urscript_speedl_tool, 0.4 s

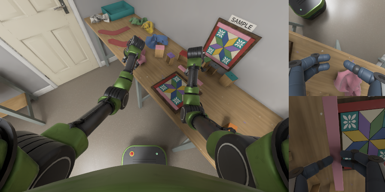R 345 646 560, 0 100 -1, -81 0 -59, 15, tips 0 -17 129, 12 16 130, -12 15 130. L -103 634 630, -1 100 0, -81 0 59, 29, tips 0 23 129, 12 -23 131, -12 -23 131. Base. Head 0 60. Camera 747, 0 87 50, 100 0 0

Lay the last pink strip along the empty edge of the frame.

speedl(in_tool([-0.002, 0.002, -0.001, 0.00, 0.00, 0.00]), a=5) # right
rq_move(254) # right
set_thumb([0.000, 0.000, 0.000]) # right
set_index([0.000, 0.000, 0.000]) # right
set_middle([0.000, 0.000, 0.000]) # right
speedl(in_tool([0.001, 0.002, 0.001, 0.00, 0.00, 0.00]), a=5) # left
rq_move(196) # left
set_thumb([0.000, 0.000, 0.000]) # left
set_index([0.000, 0.000, 0.000]) # left
set_middle([0.000, 0.000, 0.000]) # left
set_base([0.001, 0.001, 0.001])
set_head([0.00, 0.00])
